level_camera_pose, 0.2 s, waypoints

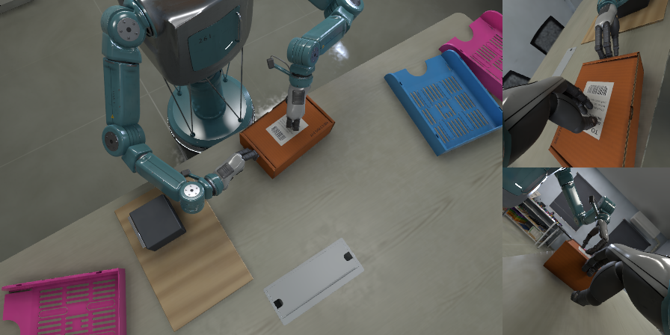R -15 944 351, 45 82 37, 63 -58 52, 45, tips 15 17 125, 21 77 125, 4 77 126. L 124 900 481, 0 100 8, 0 -8 100, 16, tips 15 -31 124, 21 -63 125, 4 -62 125. Base. Camera 1744, 0 94 33, 100 0 0
R496736338545582537563442552045t500500500i500500500m500500500 L531725370500600508500492600016t500500500i500500500m500500500 B500500500

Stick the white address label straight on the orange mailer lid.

R496736338544582537563442552046m500502500 L521726362500600508500492600019i501493501m500499501
